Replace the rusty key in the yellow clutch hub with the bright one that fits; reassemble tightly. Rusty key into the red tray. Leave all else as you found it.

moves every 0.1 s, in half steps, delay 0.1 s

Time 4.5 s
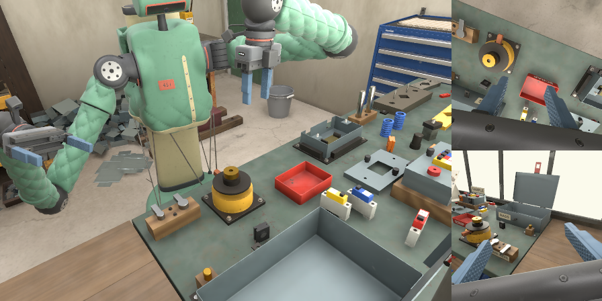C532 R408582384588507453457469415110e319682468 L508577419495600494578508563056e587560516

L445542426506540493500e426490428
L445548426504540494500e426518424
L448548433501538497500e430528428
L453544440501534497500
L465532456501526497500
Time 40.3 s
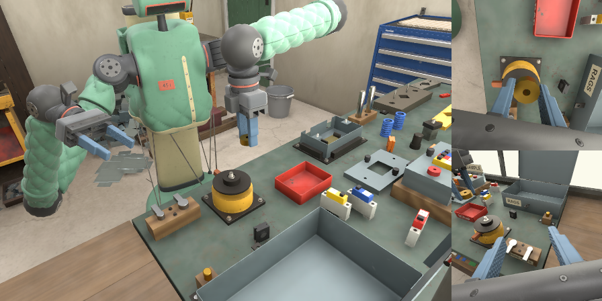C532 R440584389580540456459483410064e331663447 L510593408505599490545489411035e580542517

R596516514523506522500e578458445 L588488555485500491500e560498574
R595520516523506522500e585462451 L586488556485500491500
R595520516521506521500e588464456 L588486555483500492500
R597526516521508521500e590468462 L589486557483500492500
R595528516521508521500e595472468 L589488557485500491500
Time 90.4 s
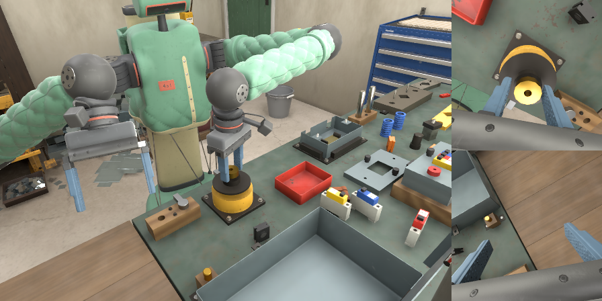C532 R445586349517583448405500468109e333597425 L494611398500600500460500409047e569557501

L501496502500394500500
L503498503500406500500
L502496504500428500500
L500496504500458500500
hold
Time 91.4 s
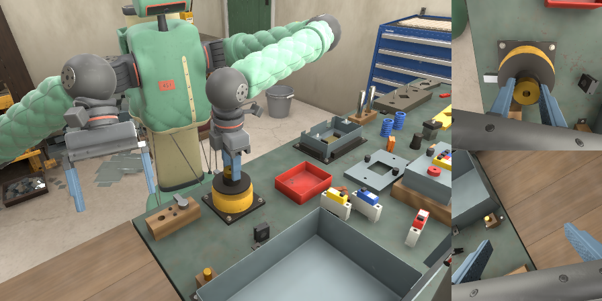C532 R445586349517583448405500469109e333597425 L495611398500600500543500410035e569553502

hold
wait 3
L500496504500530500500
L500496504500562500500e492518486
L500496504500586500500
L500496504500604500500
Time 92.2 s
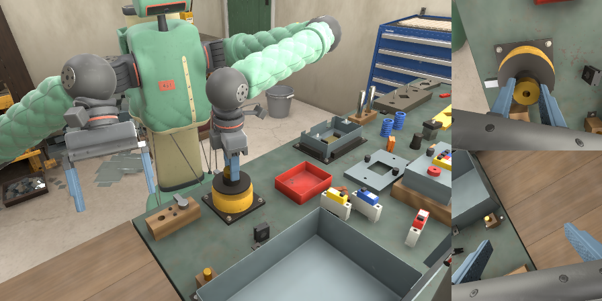C532 R445586349517583448405500469109e333597425 L495611398500600500513500401035e569554501

L500496504500608500500
L499496507500610500500
L499496507500612500500
L499496507500612500500
L500496509500610500500
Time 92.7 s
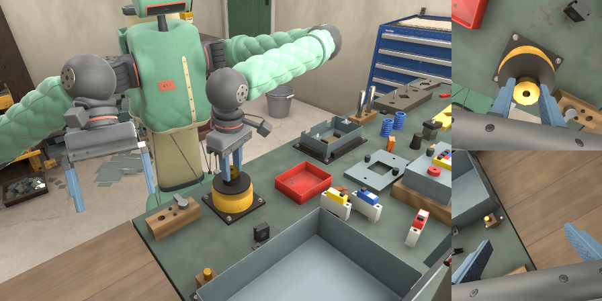C532 R445586349517583448405500469109e333597425 L494611397500600500422500437035e570561500

L501496508500610500500e495524489
L501496508500612500500
L502496510500610500500
L504496509500610500500
L504496509502610499500
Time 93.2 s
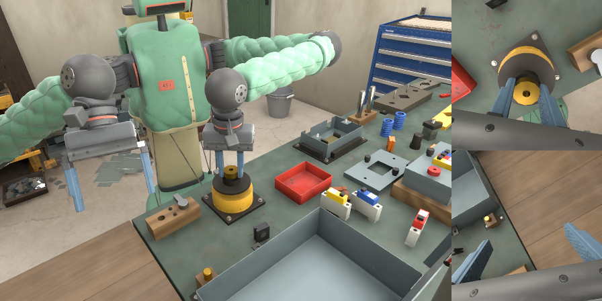C532 R444586349517583448405500469109e333596425 L494611397500600499406500534035e571565499

L504496509502610499500
L506496508502610499500
L506496508502612499500e491518489
L508496507499610498500
L507496506499610498500
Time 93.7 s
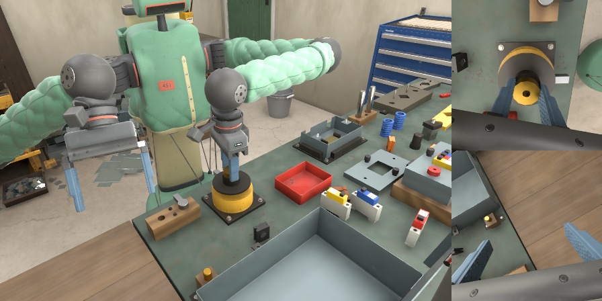C532 R445586349517583448405500469109e333596425 L493612398499600500482500598035e571569499

L507496506499612498500
L507496506499608498500
L508496503499610498500
L508496503499610498500
L508496503499610498500
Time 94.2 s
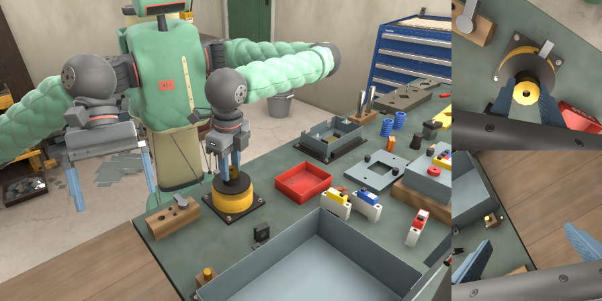C532 R445586349517583448405500468109e333596425 L494612398499600500576500565035e571573498

L505496502499608498500e492514493
L505496502498606501500
L505496502498594501500
L505496502498574501512
L503496501498542501500
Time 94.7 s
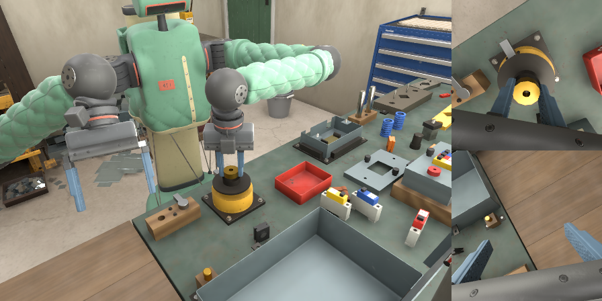C532 R445586349517583448405500468109e333596425 L494612398500600501597500477035e571575497

hold
L501496502500502500500
L502496504500496500500
L500496504500470500500
L501498502500440500500
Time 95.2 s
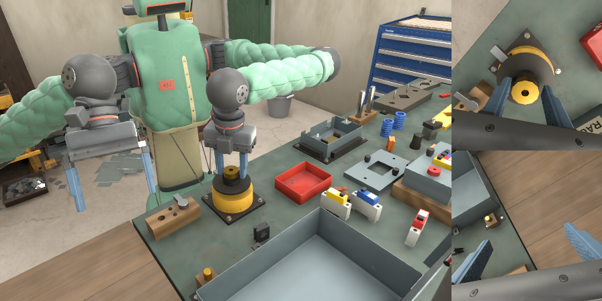C532 R445586349517583448405500468109e333596425 L495612398500600500595500470047e571575497

L501498502500416500500e490496493
L502496504500400500500
L502494504500390500500
L501498502500392500500
L501498502500392500500
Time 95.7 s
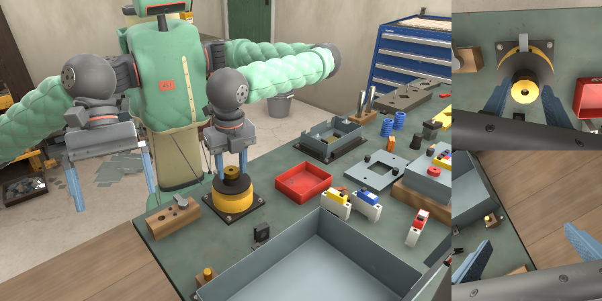C532 R445586349517583448405500469109e333597425 L495612398500600501584500555047e571573498

L499496503500392500500
L500496504500392500500
L502496504500390500500e490492493
L502496504500390500500
L501496502499392498500
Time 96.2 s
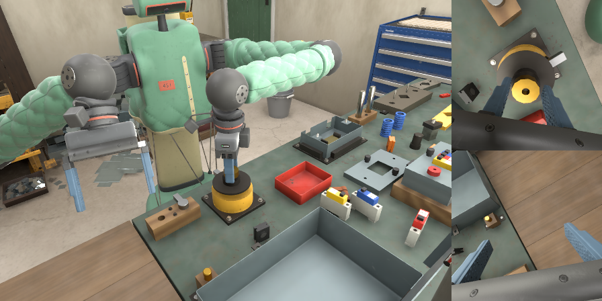C532 R445586349517583448405500469109e333597425 L495612398500600501495499600047e571569499

L501498502499390498500
L501498502500390500500
L502496504498392501500
L500496504498392501500e491490495
L500496504500390500500
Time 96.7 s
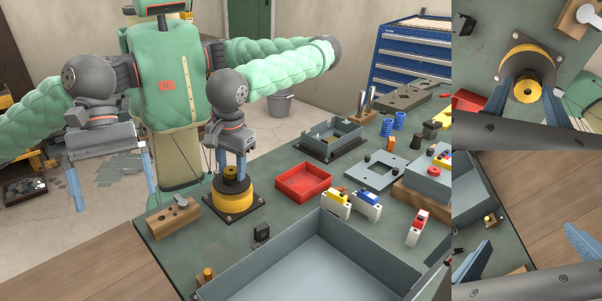C532 R445586349517583448405500469109e333597425 L495612398500600500411500546047e571565500

L501496502500392500500
L501496502500392500500
L501498502500390500500
L501498502500392500500
L502496504500394500500e489488494
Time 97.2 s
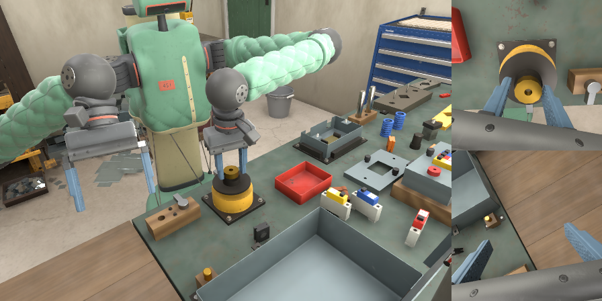C532 R445586349517583448405500469109e333597425 L494612398500600500415500447047e570561500

L502496504500406500500
L500496504500424500500
L499498503500458500500
L501496502
hold
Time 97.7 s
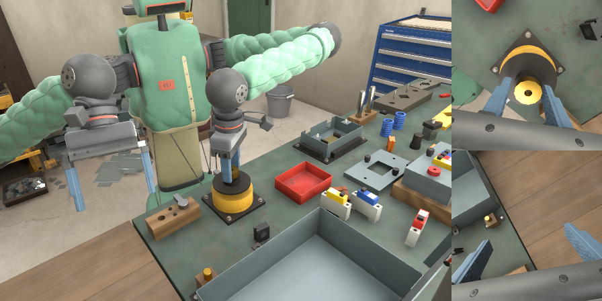C532 R445586349517583448405500469109e333597425 L494612398500600500465500406047e570558501

L502496504500500500460
L502496504500500500460
L502496504500500500461
L502496505
hold
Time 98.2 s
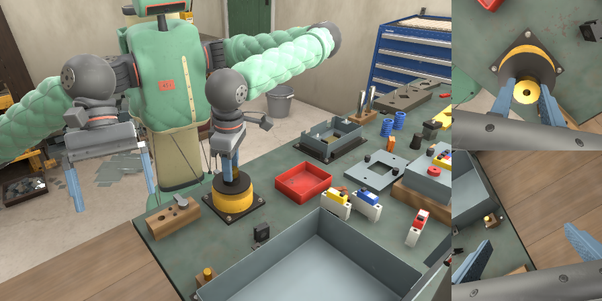C532 R445586349517583448405500469109e333596425 L494612398500600500466500406035e570558501

hold
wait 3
L502496505500528500500
L502496505500558500500
L502496505500580500500
L502496505500596500500
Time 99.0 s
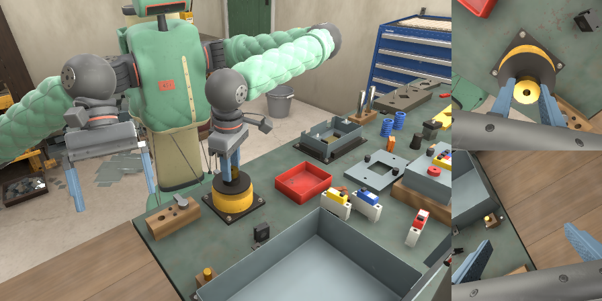C532 R445586349517583448405500469109e333596425 L494612398500600500440500420035e570560500

L502496505500600500500
L502496505500600500500
L502496505500604500500e492522488
L502496505500604500500
L502496505500604500500
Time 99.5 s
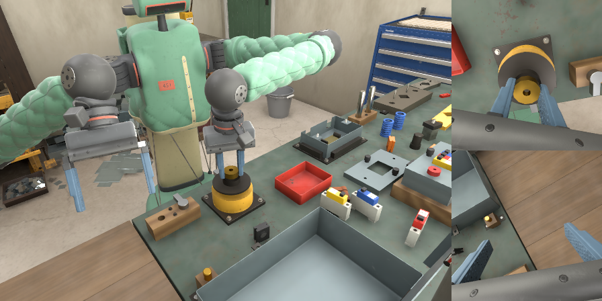C532 R445586349517583448405500469109e333596425 L494612398500600500400500502035e571564499

L504496505500600500500
L504496505500602500500
L504496505500602500500
L504496505500600500500
L504496505500604500500
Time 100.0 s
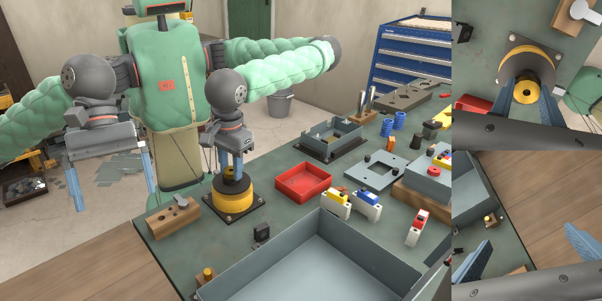C532 R445586349517583448405500469109e333596425 L494612398500600500444500583035e571569499

L504496505500604500500e491514489
L504496505500602500500
L504496505500600500500
L504496505500604500500
L504496505500602500500
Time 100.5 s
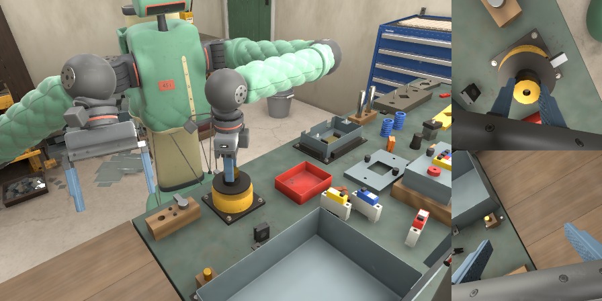C532 R445586349517583448405500469109e333596425 L494612398500600500536500593035e571571498

L504496505500602500500
L504496505500602500500
L504496505500600500500
L504496505500600500500
L504496505500602500500
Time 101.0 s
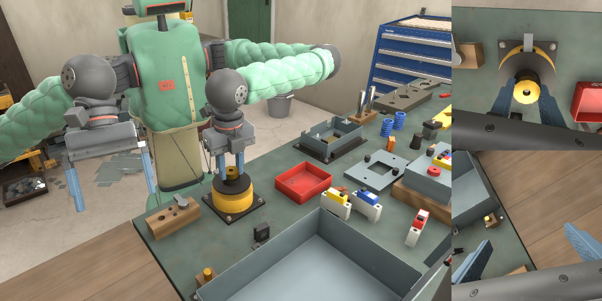C532 R445586349517583448405500469109e333596425 L494612398500600500597500524035e571575498

L504496505500588500500
L504496505500568500512e489506490
L504496505500540500500
L504496505500516500500
hold
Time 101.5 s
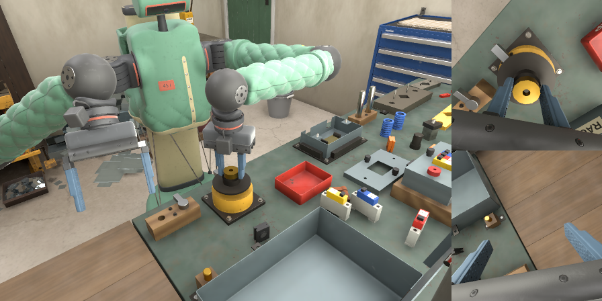C532 R445586349517583448405500468109e333597425 L495612398500600500594500465047e572575498

L499498503500496500500
L499498503500470500500
L499498503500440500500
L501496502500414500500
L502496504500400500500
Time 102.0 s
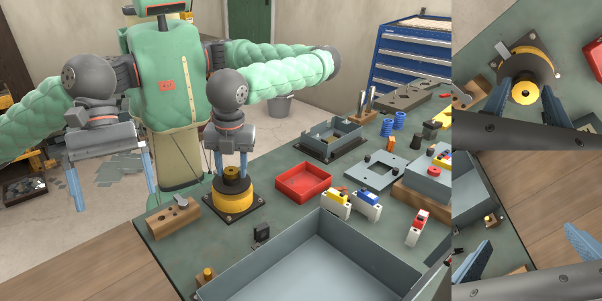C532 R445586349517583448405500469109e333597425 L494612398500600500600500496047e571574498

L502496504500394500500
L501498502500390500500
L501498502500388500500
L501496502500392500500e490494493
L502496504500390500500
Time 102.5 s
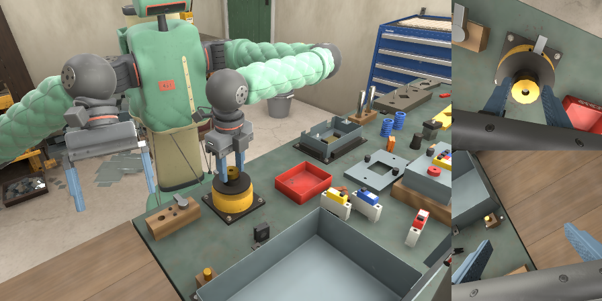C532 R445586349517583448405500469109e333597425 L494612398500600500556500583047e571572498

L500496504500390500500
L502498504500392500500
L501496502500392500500
L501496502500390500500
L499496503500390500500e492490497
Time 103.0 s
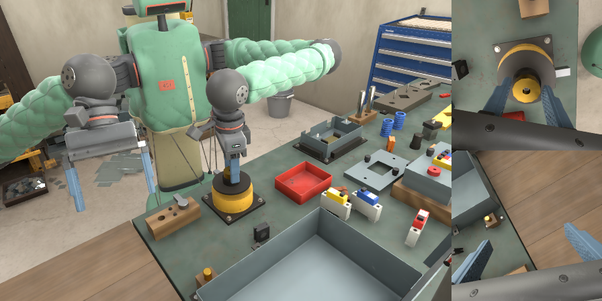C532 R445586349517583448405500469109e333597425 L494612398500600501457499590047e571569499

L502496504499388498500
L502496504499388498500
L501498502500390500500
L501498502498390501500
L501496502500392500500
